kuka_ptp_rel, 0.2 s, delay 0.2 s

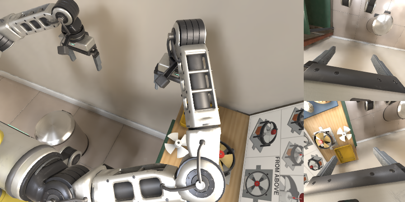R joints 127 61 -97 91 -71 115 -146, 407 -350 292, 0 0 -100, 2 100 0, 110. L joints 100 14 -74 83 -82 110 -108, 439 24 226, 0 0 -100, 0 100 0, 110. Torso joints 235. Base. Camera 73 -409 749, 50 20 -84, 41 -91 2

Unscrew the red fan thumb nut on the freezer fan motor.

R: PTP_REL {A1 0.10, A2 2.77, A3 -2.04, A4 1.57, A5 -1.44, A6 -1.43, A7 21.70}
R: GRIP(41.3)
L: PTP_REL {A1 -0.09, A2 0.05, A3 -0.04, A4 0.15, A5 -0.05, A6 -0.08, A7 0.07}
SET_torso({t1 1.0})
